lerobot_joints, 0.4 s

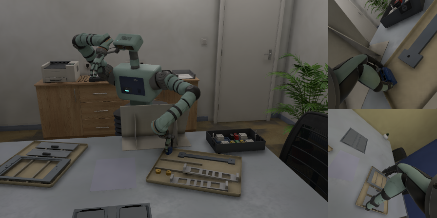R joints 148 47 -94 93 -106 95 -132, 486 4 448, 0 1 -100, 100 0 0, 81, tips 13 -10 103, 18 89 104, 3 90 105. L joints 72 74 -84 88 -113 118 -14, 410 390 33, 0 0 -100, 100 -3 0, 24, tips 12 -14 104, 16 -65 105, 5 -36 60. Torso joints 189. Base. Camera 1738 913 742, -88 -37 -31, -38 92 0
{"right_j1.pos": 147.8, "right_j2.pos": 46.6, "right_j3.pos": -94.1, "right_j4.pos": 93.3, "right_j5.pos": -106.3, "right_j6.pos": 94.8, "right_j7.pos": -132.1, "right_grip.pos": 100, "right_thumb_x.pos": 12.6, "right_thumb_y.pos": -10.4, "right_thumb_z.pos": 103.3, "right_index_x.pos": 17.8, "right_index_y.pos": 89.0, "right_index_z.pos": 104.3, "right_middle_x.pos": 3.4, "right_middle_y.pos": 89.6, "right_middle_z.pos": 105.3, "left_j1.pos": 72.4, "left_j2.pos": 74.1, "left_j3.pos": -83.7, "left_j4.pos": 88.4, "left_j5.pos": -112.8, "left_j6.pos": 118.3, "left_j7.pos": -14.5, "left_grip.pos": 30, "left_thumb_x.pos": 12.2, "left_thumb_y.pos": -14.0, "left_thumb_z.pos": 104.2, "left_index_x.pos": 16.4, "left_index_y.pos": -64.6, "left_index_z.pos": 105.5, "left_middle_x.pos": 5.4, "left_middle_y.pos": -36.4, "left_middle_z.pos": 59.6, "t1.pos": 189.2, "forward.pos": 0.0, "left.pos": 0.0, "turn_left.pos": 0.0}

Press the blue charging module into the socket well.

{"right_j1.pos": 147.8, "right_j2.pos": 46.7, "right_j3.pos": -94.1, "right_j4.pos": 93.4, "right_j5.pos": -106.3, "right_j6.pos": 94.8, "right_j7.pos": -132.1, "right_grip.pos": 100, "right_thumb_x.pos": 12.6, "right_thumb_y.pos": -10.3, "right_thumb_z.pos": 103.3, "right_index_x.pos": 17.8, "right_index_y.pos": 89.0, "right_index_z.pos": 104.3, "right_middle_x.pos": 3.4, "right_middle_y.pos": 89.6, "right_middle_z.pos": 105.3, "left_j1.pos": 76.0, "left_j2.pos": 77.3, "left_j3.pos": -83.9, "left_j4.pos": 91.6, "left_j5.pos": -112.7, "left_j6.pos": 122.2, "left_j7.pos": -15.6, "left_grip.pos": 11, "left_thumb_x.pos": 16.8, "left_thumb_y.pos": -53.3, "left_thumb_z.pos": 89.3, "left_index_x.pos": 17.8, "left_index_y.pos": -26.7, "left_index_z.pos": 89.3, "left_middle_x.pos": 5.4, "left_middle_y.pos": -36.4, "left_middle_z.pos": 55.0, "t1.pos": 189.2, "forward.pos": 0.0, "left.pos": -0.1, "turn_left.pos": 0.0}
